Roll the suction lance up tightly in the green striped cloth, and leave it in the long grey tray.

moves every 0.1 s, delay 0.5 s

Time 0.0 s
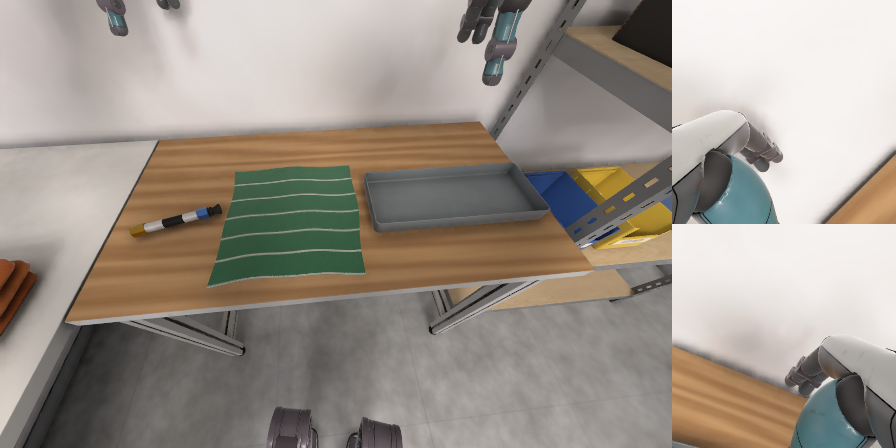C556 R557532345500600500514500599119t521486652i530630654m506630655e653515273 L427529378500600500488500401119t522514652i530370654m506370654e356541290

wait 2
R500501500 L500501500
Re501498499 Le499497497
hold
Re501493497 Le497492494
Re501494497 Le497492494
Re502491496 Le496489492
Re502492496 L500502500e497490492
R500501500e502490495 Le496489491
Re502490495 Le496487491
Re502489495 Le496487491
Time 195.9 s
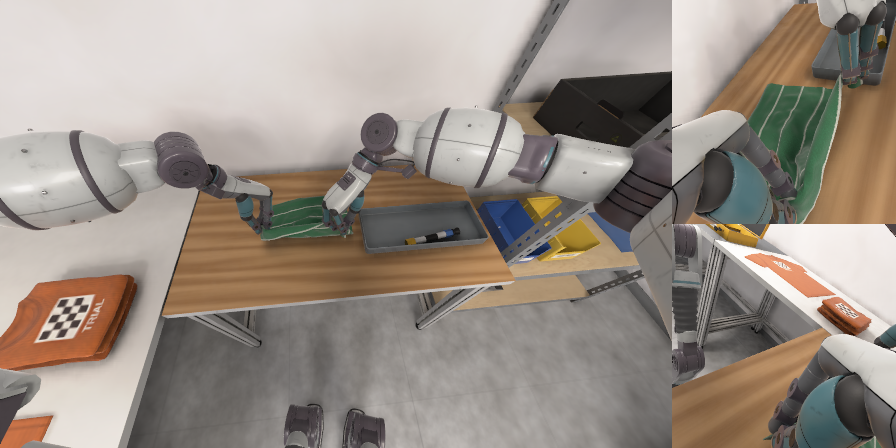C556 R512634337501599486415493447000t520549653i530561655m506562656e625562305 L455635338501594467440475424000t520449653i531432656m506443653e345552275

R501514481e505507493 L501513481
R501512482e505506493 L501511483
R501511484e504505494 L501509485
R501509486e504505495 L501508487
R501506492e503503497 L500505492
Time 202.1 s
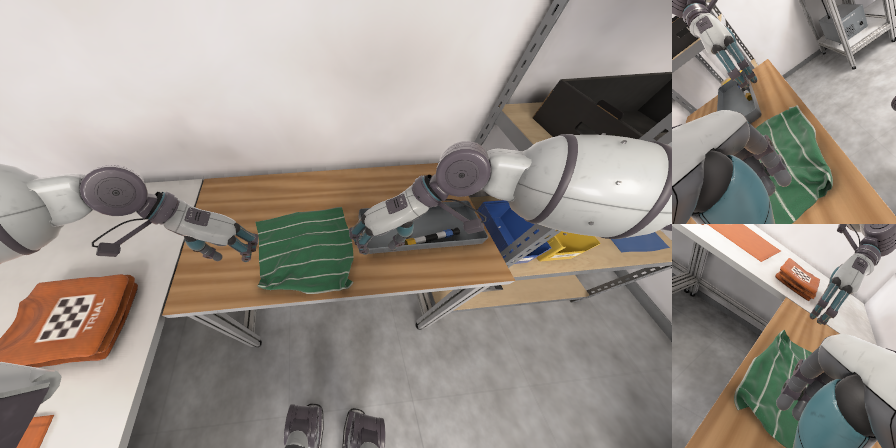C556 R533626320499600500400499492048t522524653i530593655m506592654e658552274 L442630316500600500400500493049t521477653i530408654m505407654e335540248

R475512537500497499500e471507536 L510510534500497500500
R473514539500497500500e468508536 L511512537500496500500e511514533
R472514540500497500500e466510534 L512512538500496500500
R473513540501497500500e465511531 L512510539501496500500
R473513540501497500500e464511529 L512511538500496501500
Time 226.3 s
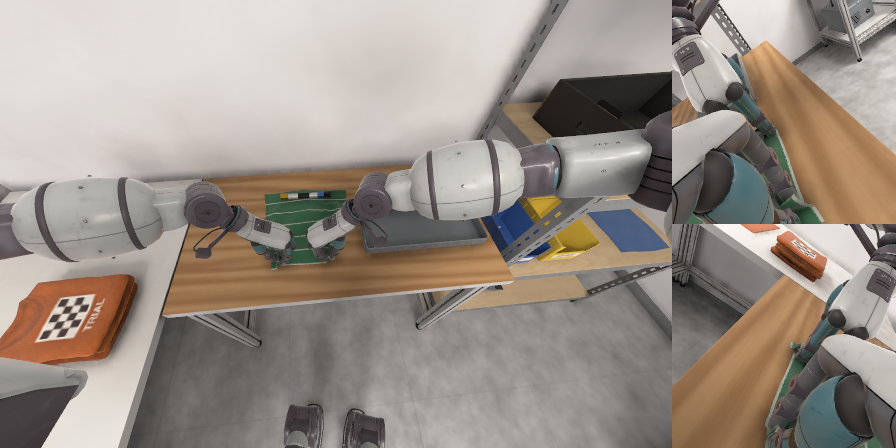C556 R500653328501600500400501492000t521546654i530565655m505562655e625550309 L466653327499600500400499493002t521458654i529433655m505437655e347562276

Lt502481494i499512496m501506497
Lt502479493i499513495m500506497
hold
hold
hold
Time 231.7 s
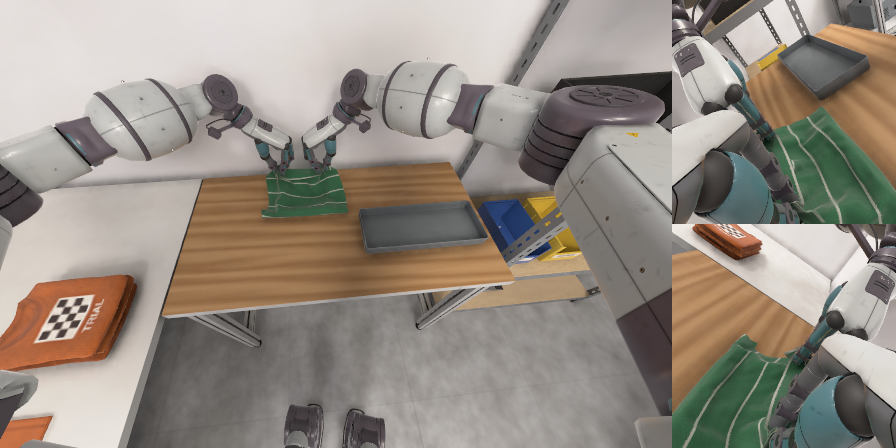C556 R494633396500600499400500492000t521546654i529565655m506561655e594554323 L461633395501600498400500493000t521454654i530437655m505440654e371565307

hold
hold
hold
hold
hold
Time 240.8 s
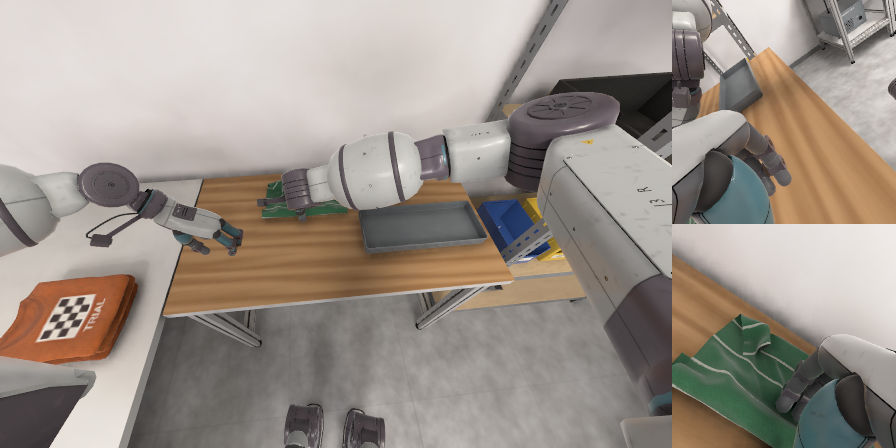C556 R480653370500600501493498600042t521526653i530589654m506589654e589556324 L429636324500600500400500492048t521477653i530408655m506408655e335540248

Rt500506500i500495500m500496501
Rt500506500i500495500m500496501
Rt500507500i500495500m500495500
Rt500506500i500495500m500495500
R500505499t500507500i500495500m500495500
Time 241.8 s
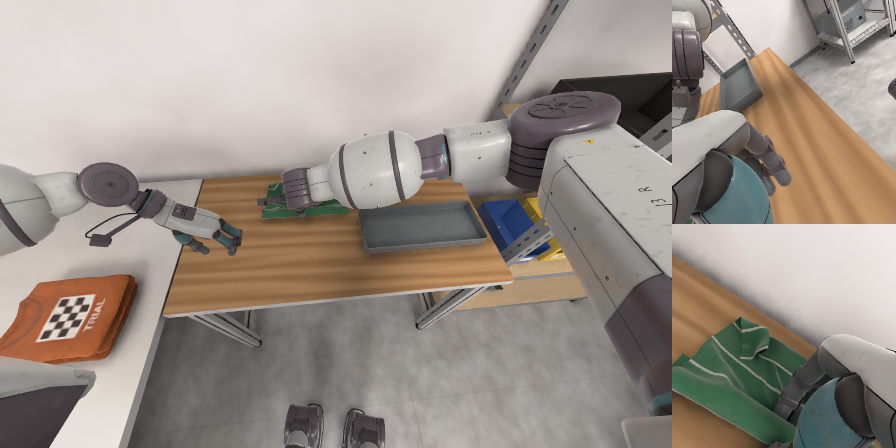C556 R480653370500600501493499600023t521534654i529577655m506576655e589556324 L429636324500600500400500492048t521477653i530408655m506408655e335540248

Rt503532490i500482493m501490495
Rt503531490
hold
hold
Rm500490496
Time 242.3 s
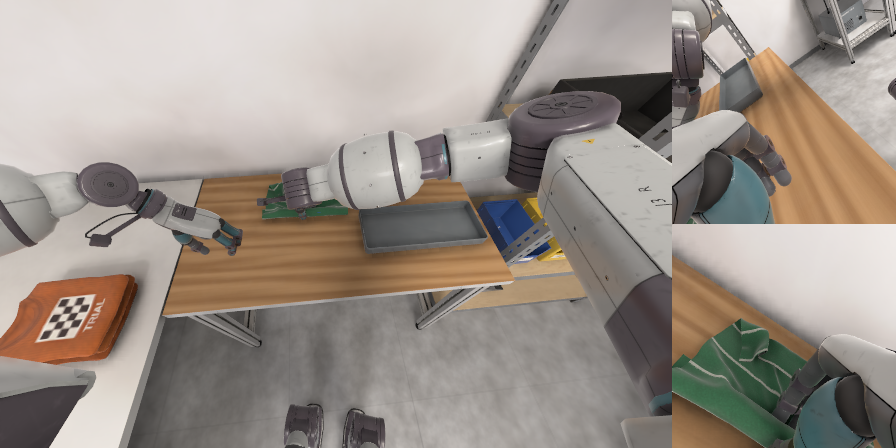C556 R480653370500600502493498600018t521535655i529574656m506573656e589556324 L429636324500600500400500492048t521477653i530408655m506408655e335540248

hold
hold
R500504499
R500498499
R500492498
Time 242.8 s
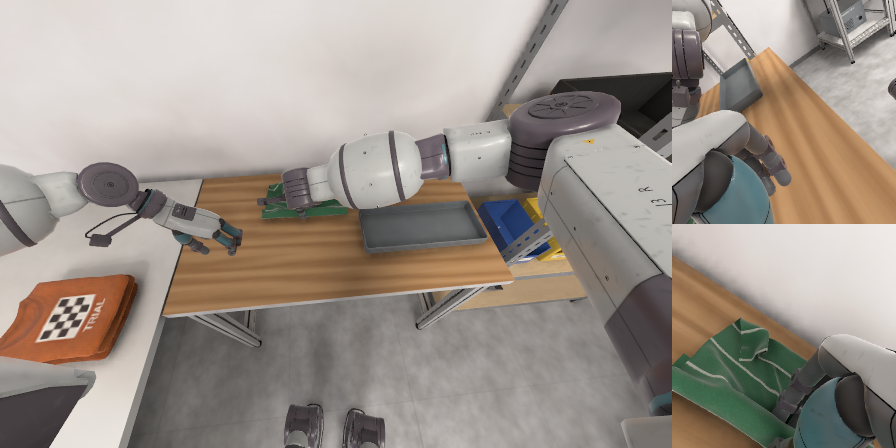C556 R480653370500600501493499600016t521536654i530573655m506573655e589556324 L428636324500600500400500492048t521477653i530408655m506408655e335540248

R500487499
R500487499
R500491499
hold
hold
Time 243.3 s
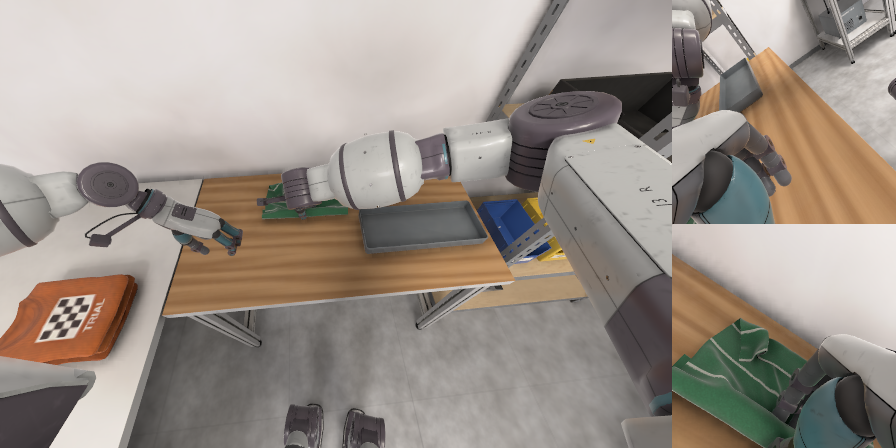C556 R480652370500600501493499600016t521537654i530573655m506573655e589556324 L429636324500600500400500492048t521477653i530408655m506408655e335540247

hold
hold
hold
R500493496499500500500e501493501
R501484492498500500500e503487501
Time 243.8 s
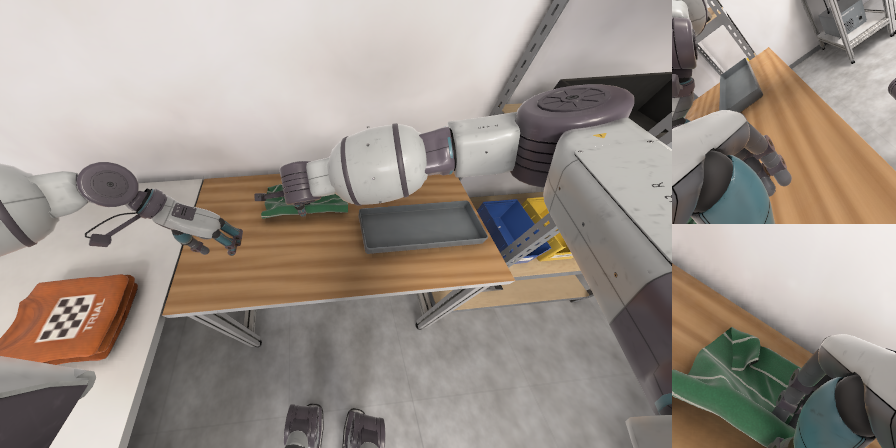C556 R480648369500600501493499600016t521537654i530573655m506573655e590553324 L429636324500600500400500492048t521477653i530408655m506408655e335540247

R501472485498500500500e507480501
R502464478497500499500e509477500
R502459471496500499500e510475499
R503458468495500499500e510473498
R503461464494500499500e509475498
R503463461494500499500e508477498
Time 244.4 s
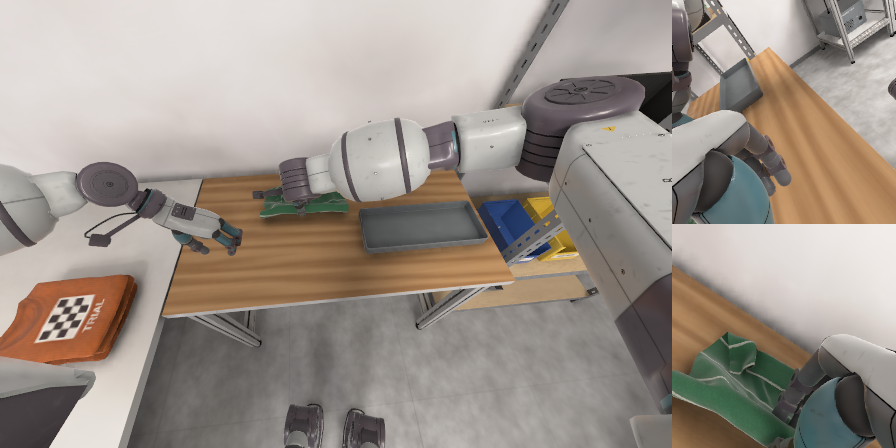C556 R480644367500600499493501600016t521537654i530573655m506573655e591551324 L429636324500600500400500492048t521477653i530408655m506408655e335540247

R503466459494500499500e507479498
R503469456494500499500e506481498
R503471455494500499500e504483498
R503473454494500499500e503484499
R503473454494499499500e501483499
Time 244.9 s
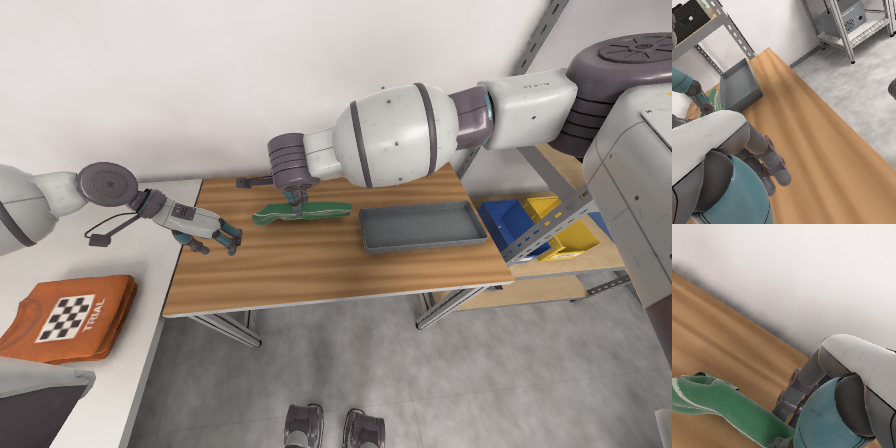C556 R481624351500600493493507599016t521537654i530573655m506573655e595539324 L428636324500600500400500492048t521477653i530408655m506408655e335540247

R504474453494499499500e500485499
R504478456494500499500e498487499
R503487459495500499500e497493501
R502499464495500499500e494500502
R502510469496500499500e493508503
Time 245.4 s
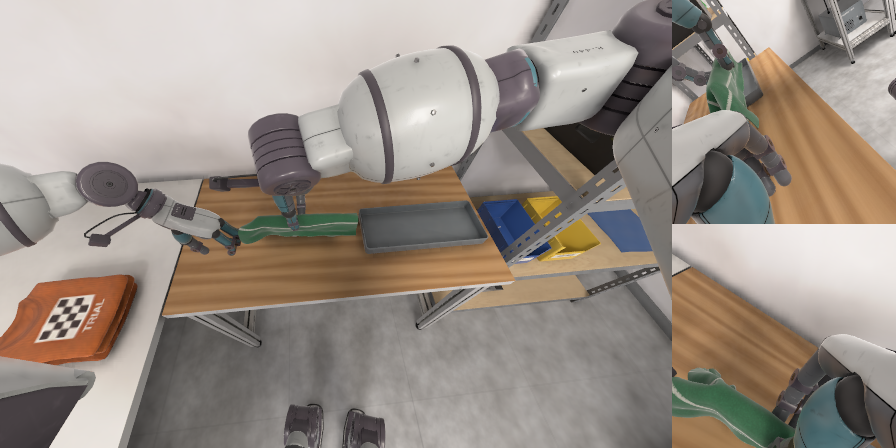C556 R483609328501599484493516598016t521537654i530573655m506573655e598529322 L428636324500600500400500492048t521477653i530408655m506408655e335540247

R501518483e495512503
R500522497498500500500e498515502
R499520512499500500500e500512500
R499518520501500500500e503510500
R498514528503500500500e502507499
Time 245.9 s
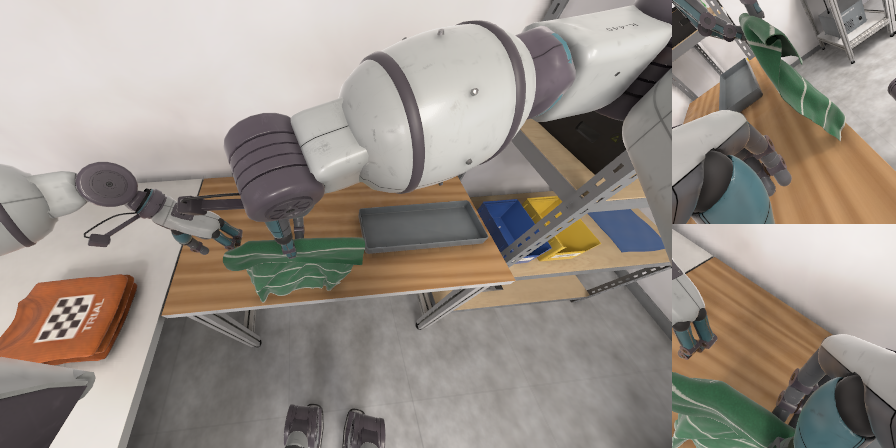C556 R485603307502597477493523597016t521537654i530573655m506573655e597525322 L429636324500600500400500492048t521477653i530408655m506408655e335540247

R498514530503500500500e503507500
R497514534504500501500e503506499
R498521533504500501500e502511500
R498527535505500501500e500515500
R497533535505500501500e498519501
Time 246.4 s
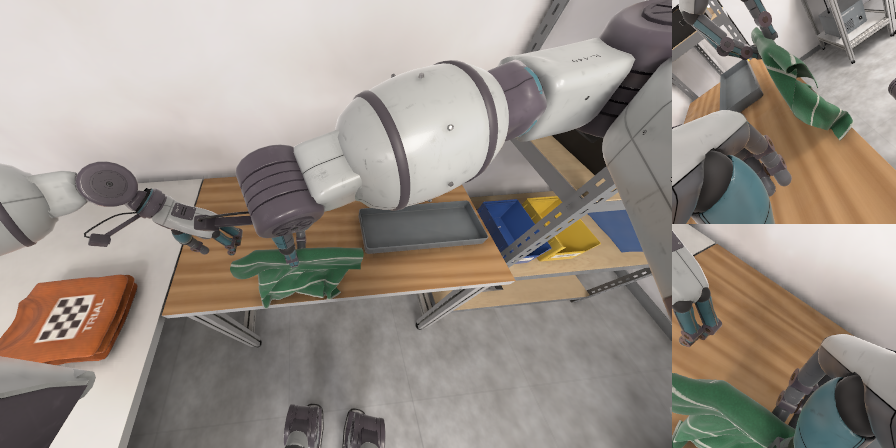C556 R484612310502597476493524597016t521537654i530573655m506573655e596531323 L428636324500600500400500492048t521477653i530408655m506408655e335540247

R497535536506500501500e496519501
R497536536506500501500e495522500
R497537536506500501500e495522500
R498535536506500501500e494521500
R498532536506500501500e493519501
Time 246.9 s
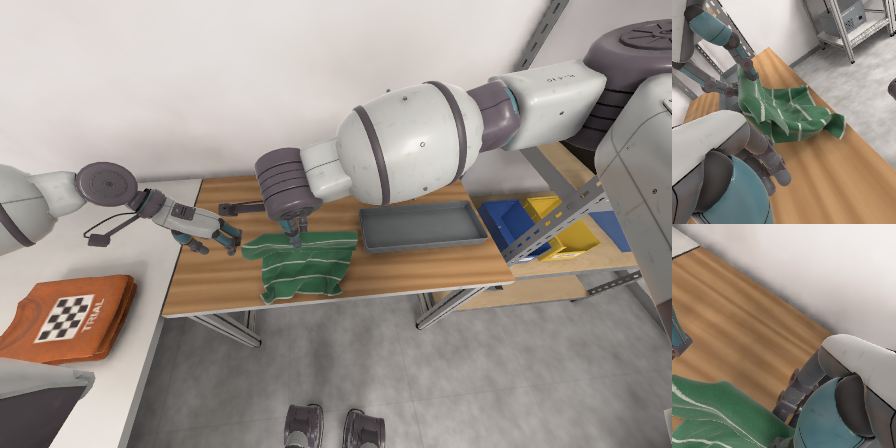C556 R483623327502598482493518598016t521537654i530573655m506573655e597536323 L428636324500600500400500492048t521477653i530408655m506408655e335540247

R497527537506500501500e493517501
R496520538506500501500e492513501
R497516537505500501500e492510501
R498512532504500501500e493508501
R498509526e494507501
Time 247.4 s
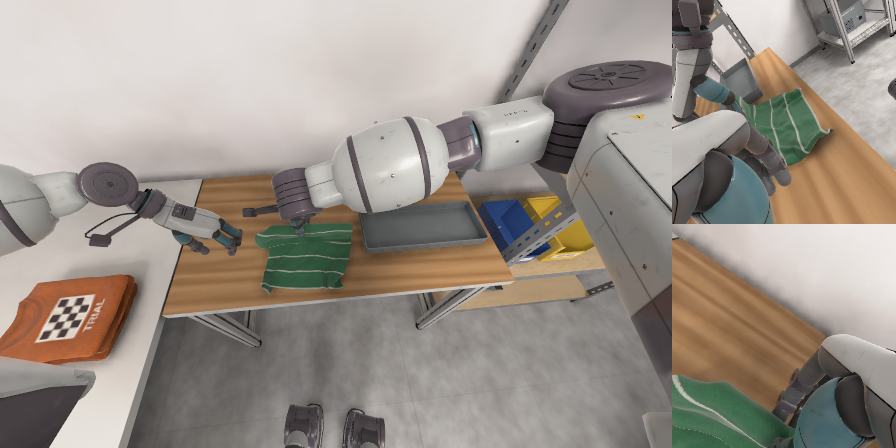C556 R482641346501600491492509599016t521537654i530573655m506573655e594546324 L429636324500600500400500492048t521477653i530408655m506408655e335540247

R498506520502500500500e495505500
R499505515e496504500
R500503508e498502500
R500502503e500502500
R499499500501500501500
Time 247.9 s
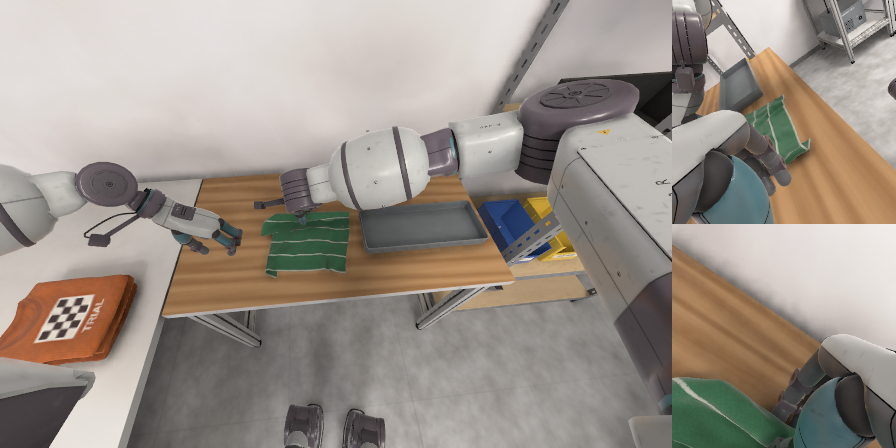C556 R481650364500600498492502600016t521537654i530573655m506573655e590552324 L429636324500600500400500492048t521477653i530408655m506408655e335540247

hold
hold
hold
hold
hold
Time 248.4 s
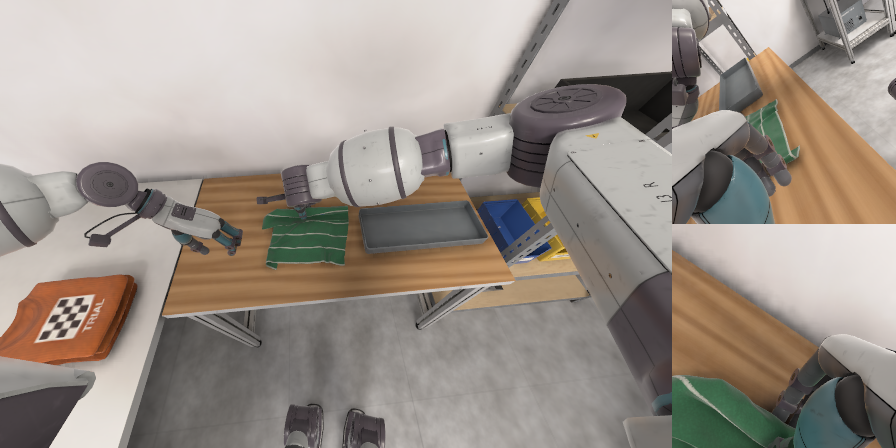C556 R480652369501600499492501600016t521537654i530573655m506573655e588554324 L429636324500600500400500492048t521477653i530408655m506408655e335540247

Rt502526491i499485494m500492496
Rt501512496i499497497m500501498
Rt500497498i499511499m500509499
Rt500490499i500514499m500509499
Rt500488500i500513500m500514500
Ri500507500m500508500
Rt500498500i500502500
Ri500499500
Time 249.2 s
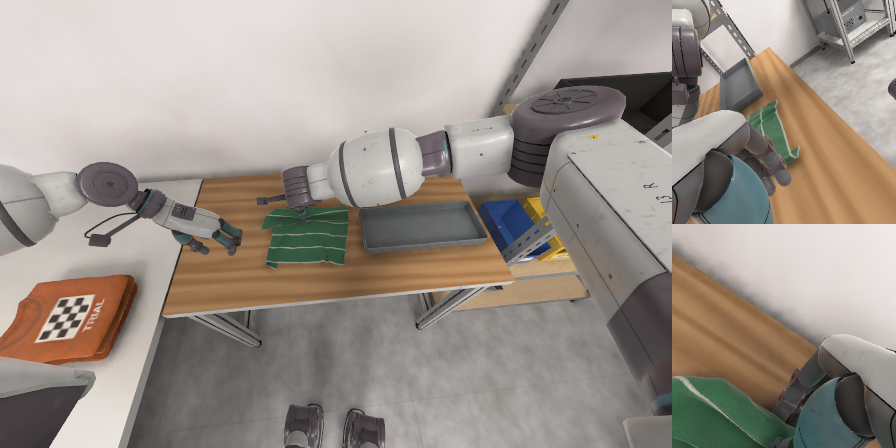C556 R480652369500600500492500600017t521537654i530574655m506574655e589554324 L428636324500600500400500492048t521477653i530408655m506408655e335540247

hold
hold
R500499500
hold
hold
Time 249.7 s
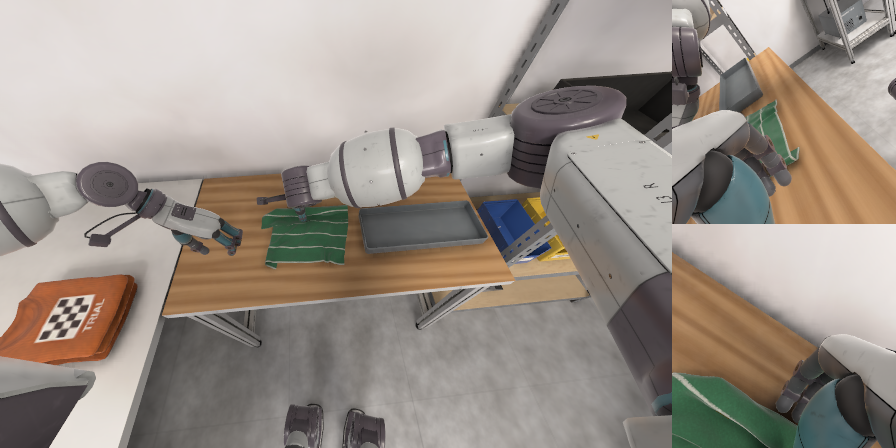C556 R480652369500600500492500600040t521528653i530588654m506589654e589554324 L429636324500600500400500492048t521477653i530408655m506408655e335540247

R500499500
R501495501497500500500
R501487501493501499500
R501478501488501499500e499480503
R499472500484500499500e498476503
R499470501484500499500e497478503
R499474501486500499500e497484502
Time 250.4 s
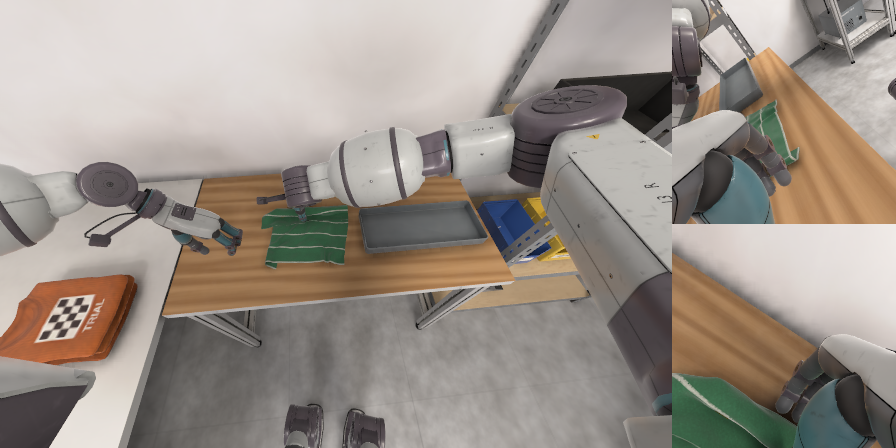C556 R480652369500600500492500600040t521528653i530588654m506589654e589554324 L429636324500600500400500492048t521477653i530408655m506408655e335540247

R500483500490500499500e498491501
Re499495500
R500498500498500500500
hold
hold
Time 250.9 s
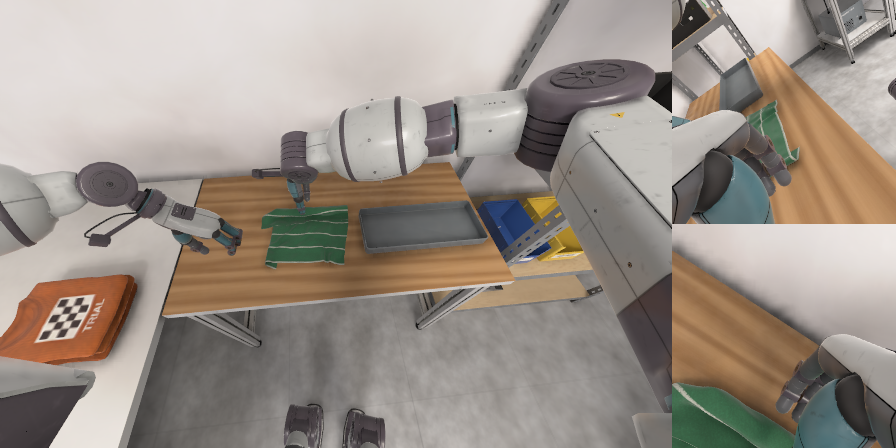C556 R480641368501598480493520598040t521528653i530588654m506589654e589545325 L429636324500600500400500492048t521477653i530408655m506408655e335540247

R504501494501493501500t500499500i500501500m500501500 L504501501t500499500m500501500
R508502487503484502500 L509501501i500501500
R514503479504476504500e532499491 L516502502
R516503474504471505500e537498488 L521503503i500501500
R517503472504469506500e538499486 L527505503
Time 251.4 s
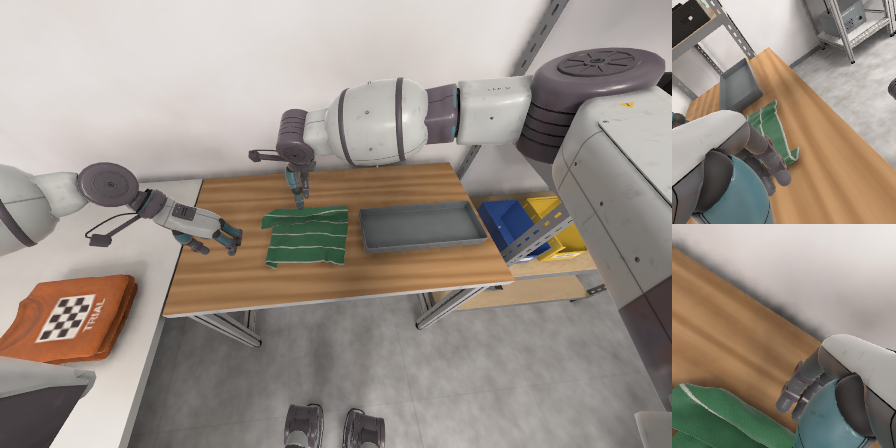C556 R480637368502596471493530595040t521528653i530588654m506589654e588543326 L429636324500600500400500492048t521477653i530408655m506408655e335540247

R516503472504468506500 L531505504501501500500
R517504471504467505500 L533507505
R517504471504467505500 L534506505
R517504472504468506500e529494485 L535506505
R517504471503468506500 L534506504e512516527
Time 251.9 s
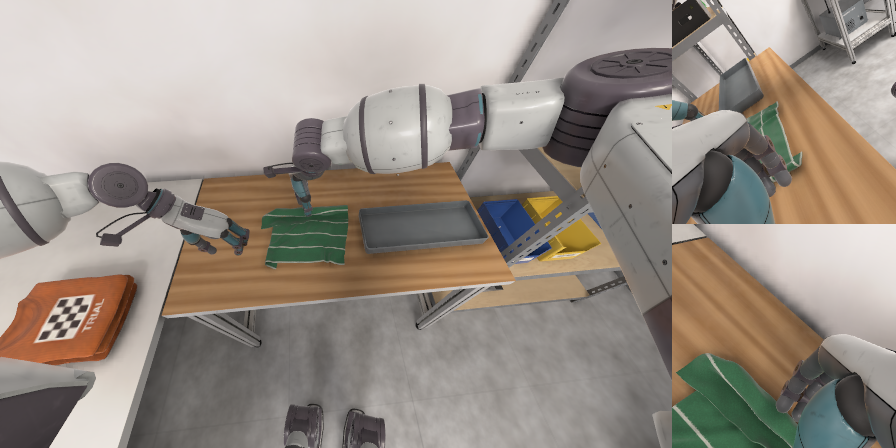C556 R485638361506597476464524590042t521527653i530589654m506590654e599543322 L434637325500600500400500492047t521476653i530408655m506409655e336543251

R518504472503468506500 L531508504
R518504472504468505500 L527510504
R517506473504468505500 L519513502
R516509474503470505500 L512515502
R513516480502477504500 L505517501
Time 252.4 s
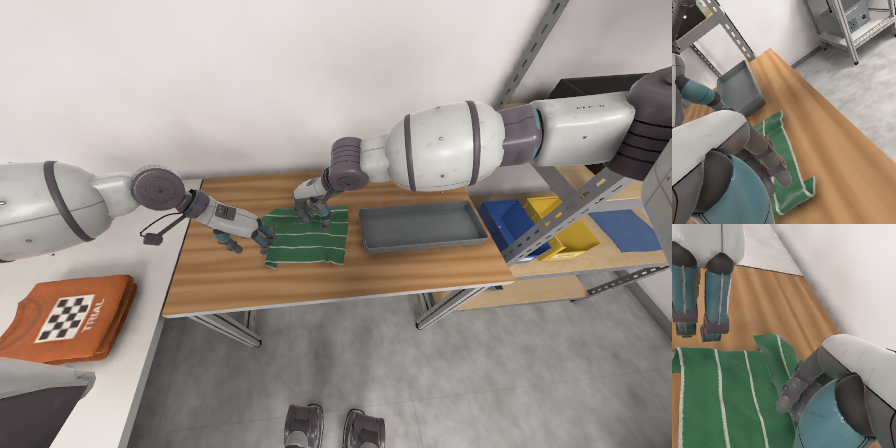C556 R493640347508599489419513558042t521527653i530589654m506590654e616542314 L450640327500600500400500493047t521476653i530409655m506409655e340552263

R508523487501485502500 L503518501
R503524494500493501500 L501515500
R501520498 L500512500
R500512500e497505501 L499506500
hold
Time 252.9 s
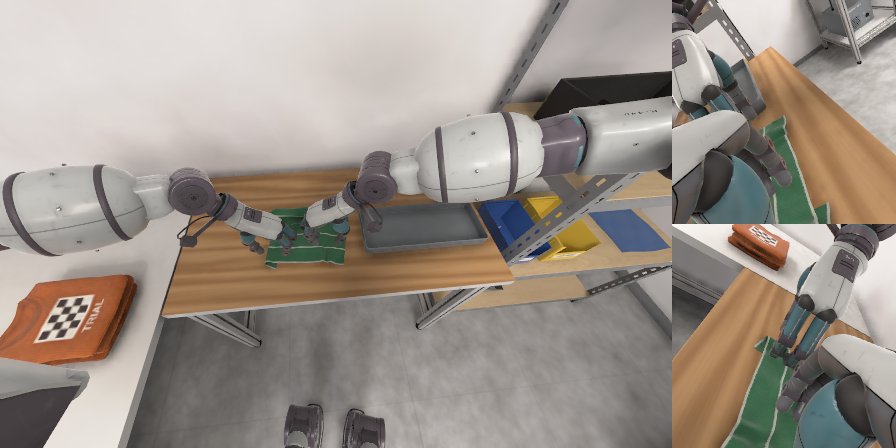C556 R501642333502600499400502507042t521527653i530589654m506590654e626540308 L462645329500600500400500493046t521476653i530409655m506409655e345559273

hold
hold
hold
hold
L501501500
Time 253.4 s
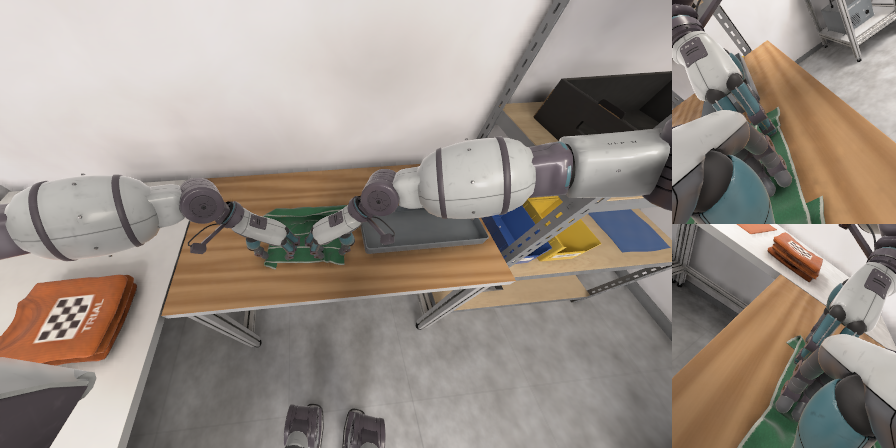C556 R503652330500600500400500493042t521527653i530589654m506590654e628549306 L463652329500600500400500493046t521476653i530409655m506409655e346563274

R500502500 L502502500
R500504500 L503504500
R500505499 L502504500
R500504500 L501504500
R500505500 L500505500t500499500
Rt500500501
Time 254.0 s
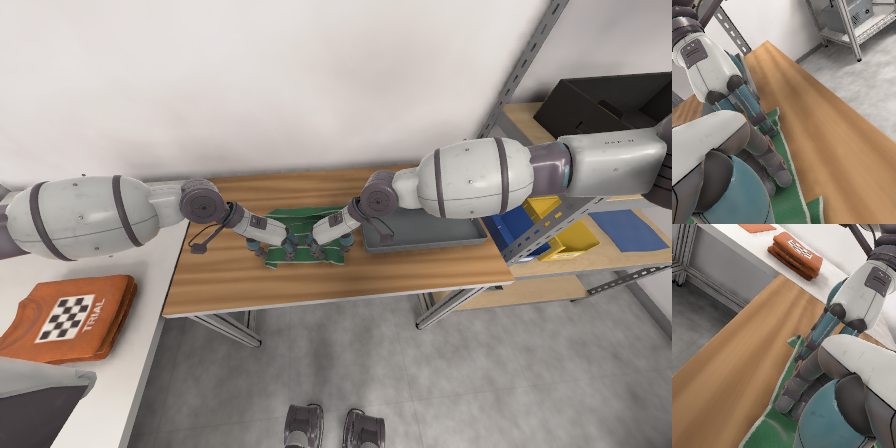C556 R503652330500600500400500493042t521527653i530589654m506590654e627548307 L463652329500600501400500493046t521476653i530409655m506409655e346563274

Lt500498500
Rt501500501
hold
hold
L500504500m501499500
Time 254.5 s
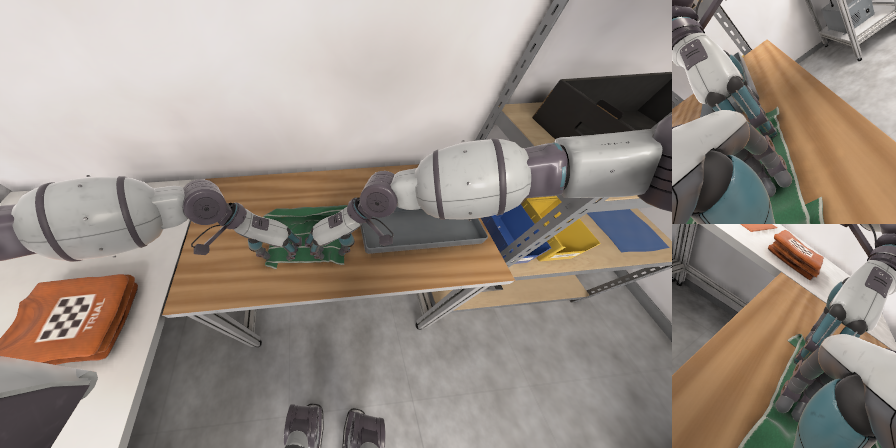C556 R503653331500600501400500493042t521527653i530589654m506590654e627549307 L464653329500600501400500493047t521476653i530409655m506409655e347564275

R500504500500499500500 Lt500497500
Rt500503500i500498500m500497500 Lt500496500i500503500m500503500
R498503499t500505500i500496500m500496500 L502503500t500494500i500505500m500505500
R498503499 L503503500
R497504500t500506499i500496500m500496500 L504504501t500494500i500505500m500505500
R497504500t501506499i500496500m500496500 L503504501t500494500i500505500m500505500
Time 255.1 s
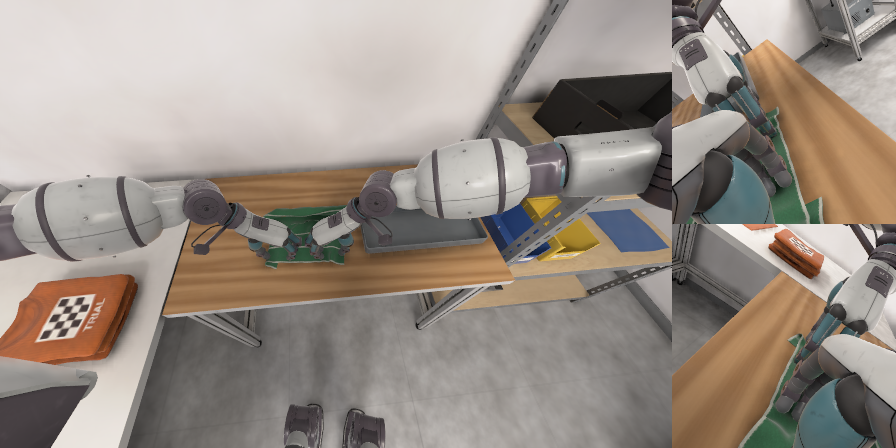C556 R503653331501600501400501493042t521527653i530589654m506590654e626549308 L464653329500600501400500493046t521476653i530409655m506409655e347564275

R496503500m500496500 L503503501i500505500m500505500
R496503500t500503500i500497500m500496500 L503503500t500492499i500505500m500505500
R497504500t500502500i500497500m500496500 L504504500t500492499i500506500m500505500
R497504500t500503501i500497501m500496501 L504504500i500506500m500505500
R496504500t500504500m500496500 L503503501t501494500i500505500m500505500
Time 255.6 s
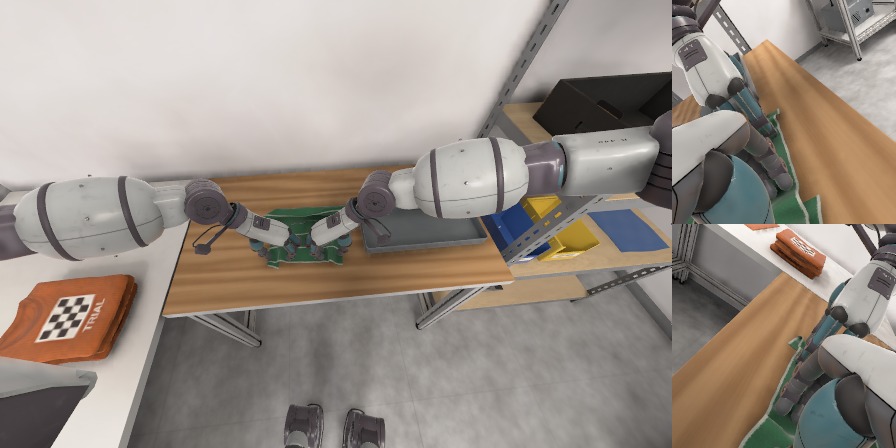C556 R502653330501600501400501492035t521530653i530585654m506585654e625549308 L465653329499600501400499493040t521474654i530414655m506414654e347564276

R496504500t500505500i500496500m500495500 L502504501i500505500m500505500
R496504500t500507500i500495500m500494500 L502504501t500495500i500505500m500505500
R496504500i500496500 L503504500t500494500i500506500m500505500
R496504500t500507500i500496500m500495500 L504504500t500493500i500506500m500505500
R496504499t501509499i500495500m500494500 L503504500t500493500i500506500m500505500
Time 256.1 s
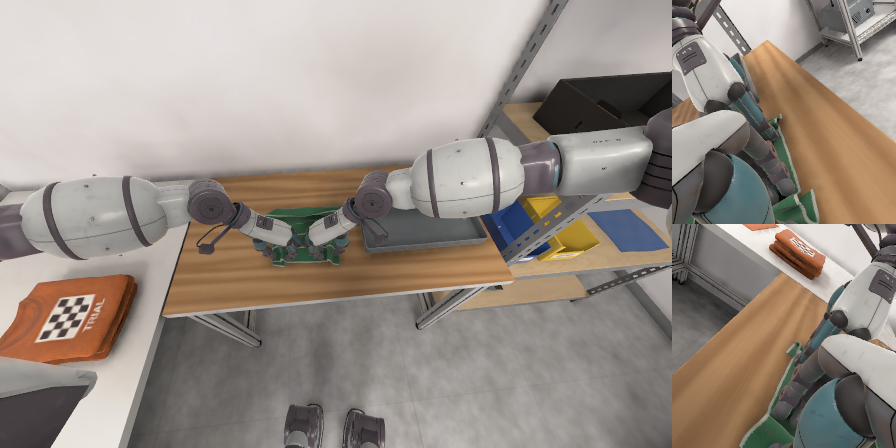C556 R501653330501600501400501492025t521533653i530579654m506579654e624549309 L467653329500600501400500493025t521467653i530422655m506422655e348565277

R496504499t501509499i500495500 L503504501t500491499i500507500m500505500
R496504500t501509499i500495500m500494500 L504504501500500499500t501489499i500507500m500505500
Ri500495500m500494500 L504504501t501489499i500508499m500506500
Rt500507500i500495500m500494500 L503504500t501491499m500506500
Rt500506500i500494500 Lt501489499
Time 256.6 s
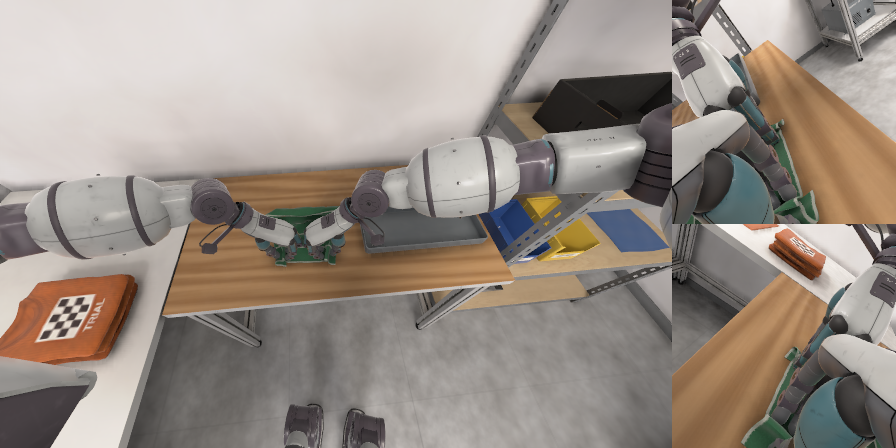C556 R499653330502600501400502492015t521537654i530573655m506571655e623549310 L468653330499600501400499493014t521464654i530429655m506430655e349566278

Rt500507499i500494499 L501504500t501492498i500503499m500502499
Ri500495498m500497498 Lt501485496i500506498m500503498
Rt501513496i500491497m500495498 Lt502479493i499510496m500506497
Rt502519494i499487496m501494497 Lt502476493i499511496m500506497
Rt502520493i499486495m501494497
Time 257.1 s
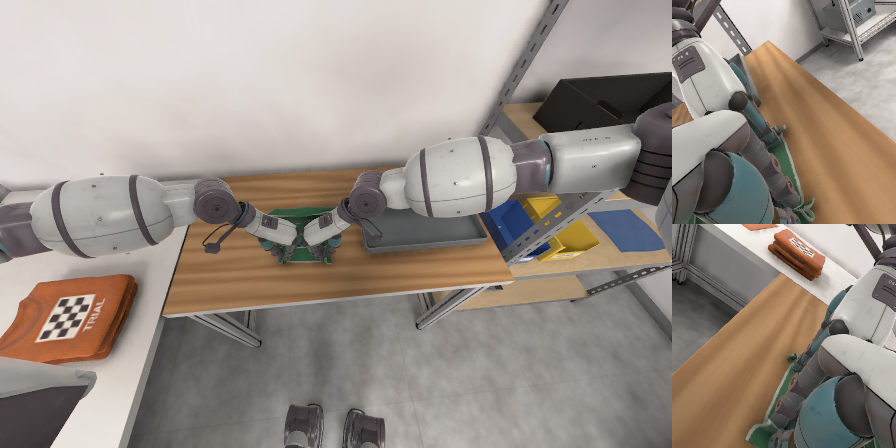C556 R498653330501600501400501492000t521546654i530566655m506563655e622549310 L470653330499600501400500493000t521458655i530438655m506437655e350566279

hold
Li499512495
hold
hold
hold
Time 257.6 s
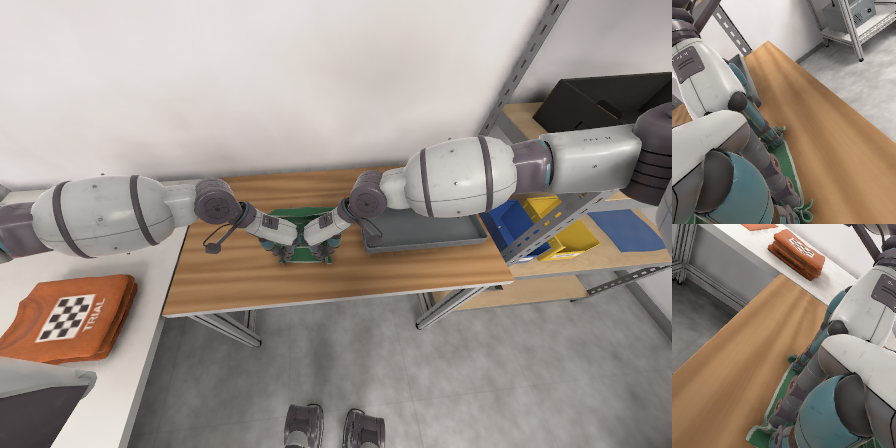C556 R498653330501600501400501492000t521547654i530565656m506561655e622549310 L470653330500600501400500493000t520456655i530438655m506440654e350566279

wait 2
R501498501 L500498501
R500492502 L500491502
R499485504 L500484504
R499481504 L500481504
R499483503 L501484503
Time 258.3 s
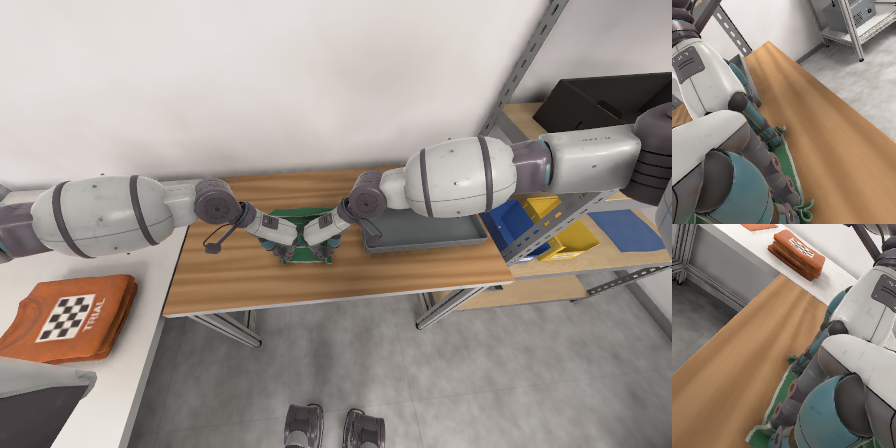C556 R498653330501600501400501492000t521546654i530563655m506561655e622549310 L470653330500600501400500493000t521455655i530437655m505440654e350566279

R499488502 L501489502
L500495502
R500499501 L500498501
hold
hold
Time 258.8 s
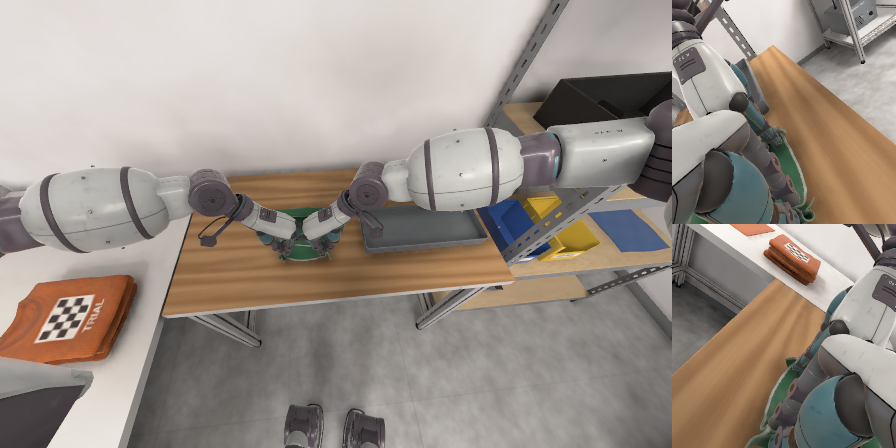C556 R498647331501600501400501492000t521546654i530563655m506561655e623547310 L470647331500600501400500493000t521454655i530437655m505440654e349565278

R500500500
hold
hold
hold
hold
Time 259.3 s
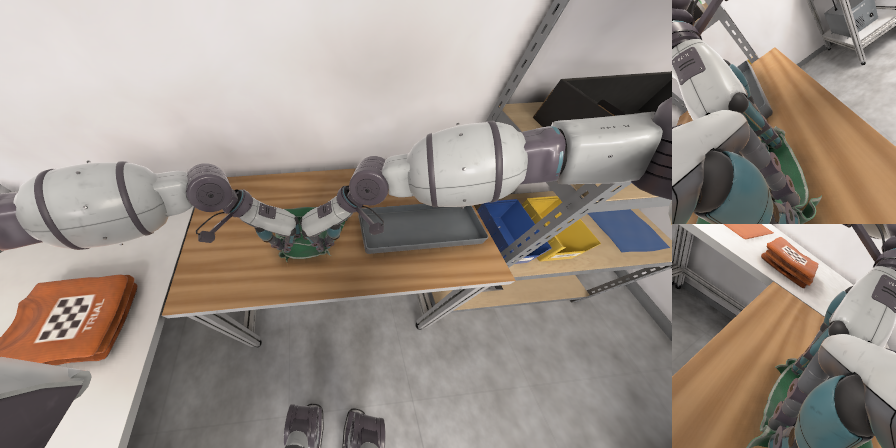C556 R497645331501600501400501492000t521546654i530563655m506561655e623545309 L470644331500600501400500493000t521454655i530437655m505440654e349564278

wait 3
R500494506e498495502 L498495506
R499487514e498493502 L496488513
R498477526499501500500e497492502 L493479525
R498471535e495493503 L492473533
R497468544e493493505 L492470542499499500500
R496470548e488496508 L493471546
R496475552e484498510 L494475551
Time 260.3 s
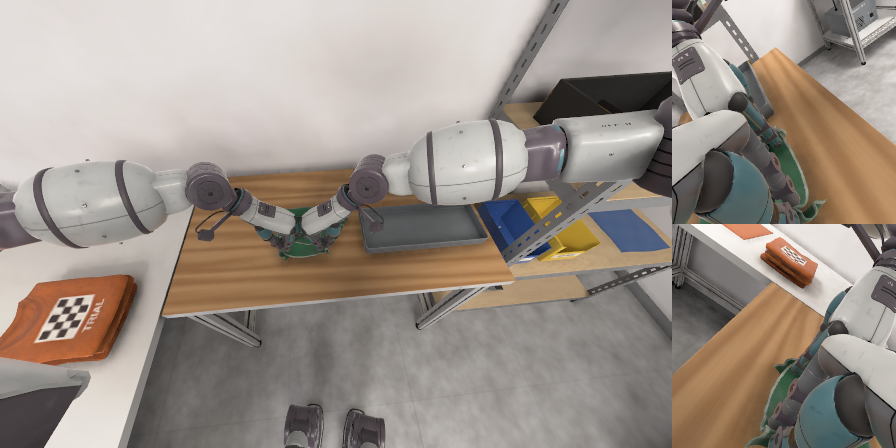C556 R497643333501600501400501492000t521546654i530563655m506561655e623545310 L470643333500600501400500493000t521454655i530437655m505440654e349563279

R496482555e481502511 L495482553
R496496556e476510513 L496496554500500501500
R496510555e472517513 L496510554
R496526551e470525512 L497525550
R497537545e470529510 L497534544
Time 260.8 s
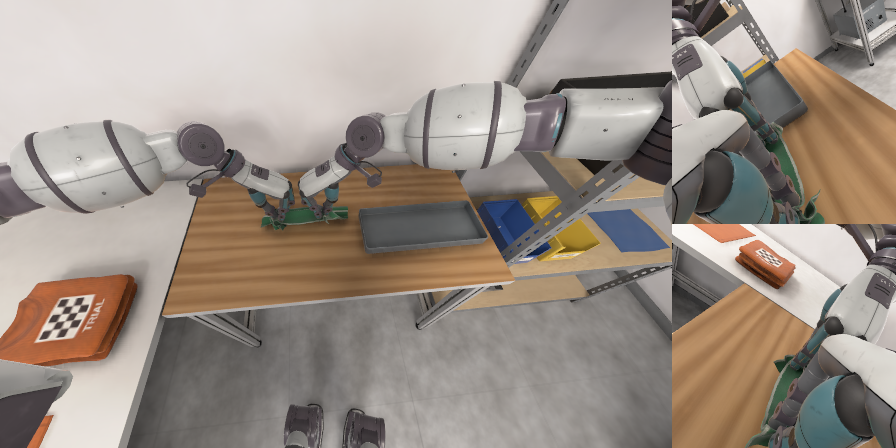C556 R496628353500600499400500493000t521546654i530563655m506561655e620542312 L466629352501600500400501492000t521454655i530437655m505440654e351561284

R498545533e473531507 L497542532
R499544523e477528504 L497542523
R499535514e484522502 L498534513
R499525508e489515501 L500524507
R500513503 L500512502
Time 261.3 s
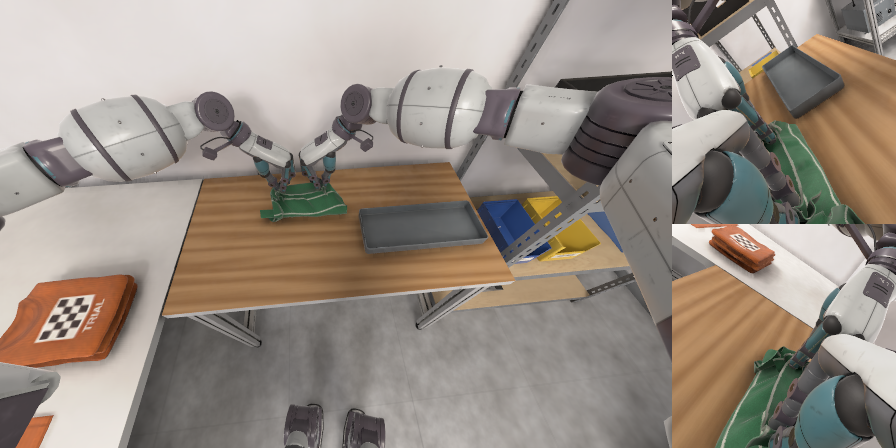C556 R494631380500600499400500493000t521546654i530563655m506561655e607548318 L464632378500600499400500493000t521454655i530437655m505440654e362565297

L500503501
hold
L500501499
R500501500
hold
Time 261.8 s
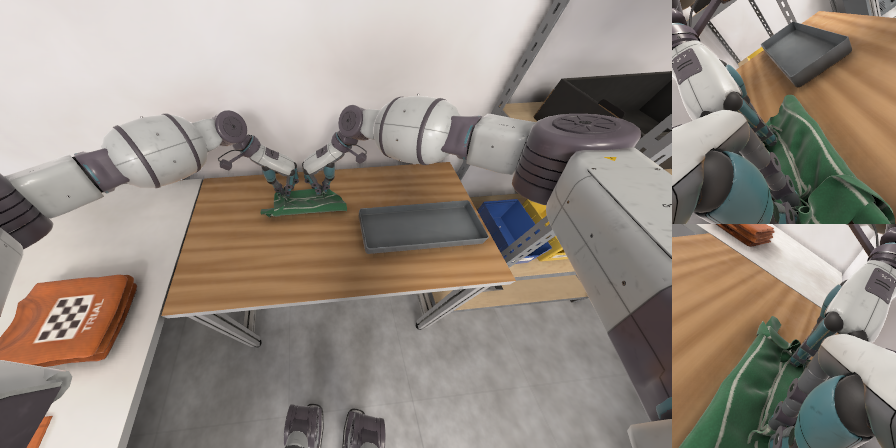C556 R493649389500600499400500493000t521546654i530563655m506561655e596561321 L463649387500600499400500493000t521454655i530437655m505440654e370573303

hold
R500501500
hold
hold
hold
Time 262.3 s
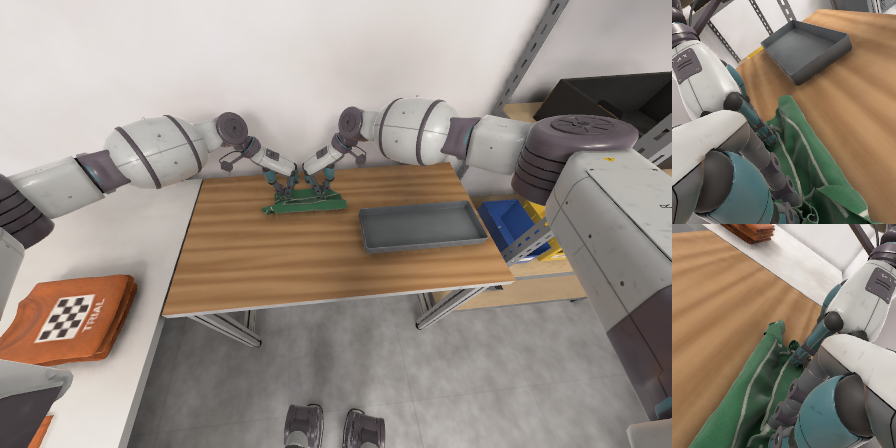C556 R493649389500600500400500493000t521546654i530563655m506561655e596562321 L463649387500600500400500492000t521454655i530437655m505440654e370573303

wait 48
R500501505 L499501504
R500502509 L498502509
R501503513 L497503513
R502503514 L497503514
R502502513 L497502513
R502501511t502520493 L497501511t502481493
R503500507t501510496i500498499m500503499 L496500506t502490496i499504499m500496500
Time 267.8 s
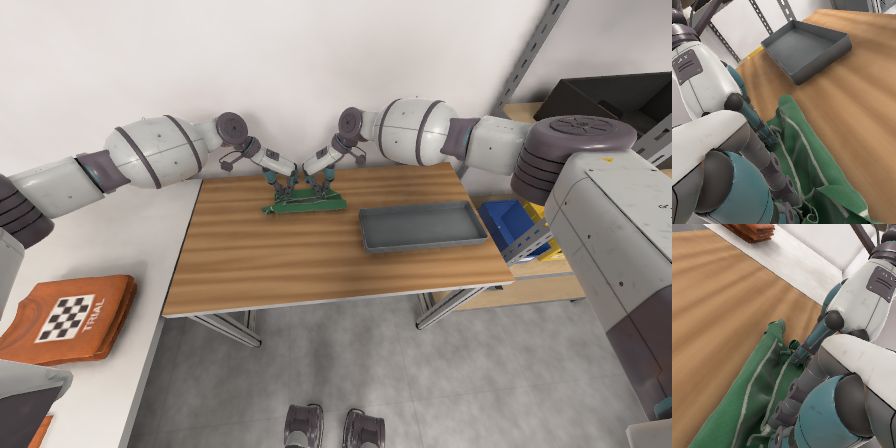C556 R493649390500600500400500493000t521546654i530563655m506561655e595562321 L463649388500600500400500492000t521454655i530437655m505440654e370574303

R504500504t501492499i500517502m499518501 L495500503t501508499i500485501m500482502
R505500501t500479499i500526500m500530500 L494500500t501521499i499476500m500471501
R506499501t500475500i499525499m500525500 L494499499t500526500i500473498
R506499500t500483500i500519499m500515499 L494498499t500517500i500482499m501485499
R506498501i500507499e504496500 L494498500m500493499e496495499
